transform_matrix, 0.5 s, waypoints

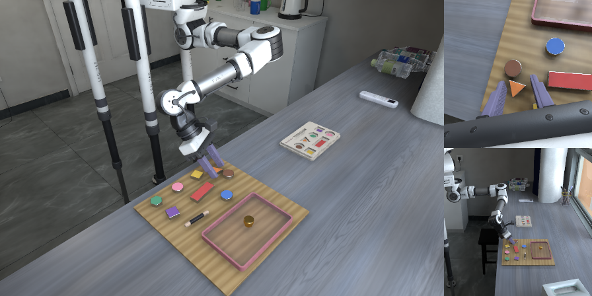R 551 -435 810, 55 5 -84, 9 -100 0, 43. Base. Camera 838 -1024 1362, -34 73 -59, 91 42 0
matrix: 0.833 0.094 0.545 0.551 0.078 -0.996 0.053 -0.435 0.548 -0.002 -0.837 0.810; gripper: 0.043
base: 0.000 0.000 0.000

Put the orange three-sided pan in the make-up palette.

matrix: 0.833 0.093 0.545 0.550 0.077 -0.996 0.052 -0.435 0.548 -0.001 -0.837 0.810; gripper: 0.023
